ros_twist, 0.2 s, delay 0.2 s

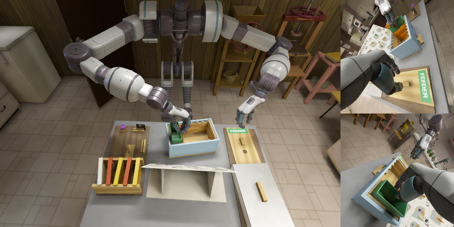R 621 -14 157, 28 3 -96, -24 97 -4, 0, tips 23 50 153, 30 69 153, 5 66 153. L 567 364 150, 22 14 -97, -47 88 2, 31, tips 21 -32 153, 30 -84 155, 6 -84 154. Base. Camera 1238 -70 954, -68 0 -73, 1 100 0

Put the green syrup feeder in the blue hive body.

right_twist: {linear: {x: -0.002, y: 0.001, z: -0.008}, angular: {x: 0.00, y: 0.00, z: 0.00}}
right_gripper: {position: 0.000}
right_thumb: {thumb_x: 0.000, thumb_y: 0.000, thumb_z: 0.000}
right_index: {index_x: 0.000, index_y: 0.000, index_z: 0.000}
right_middle: {middle_x: 0.000, middle_y: 0.000, middle_z: 0.000}
left_twist: {linear: {x: 0.000, y: 0.000, z: 0.000}, angular: {x: 0.00, y: 0.00, z: 0.00}}
left_gripper: {position: 0.031}
left_thumb: {thumb_x: 0.000, thumb_y: 0.000, thumb_z: 0.000}
left_index: {index_x: 0.000, index_y: 0.000, index_z: 0.000}
left_middle: {middle_x: 0.000, middle_y: 0.000, middle_z: 0.000}
cmd_vel: {linear: {x: 0.000, y: 0.000}, angular: {z: 0.00}}
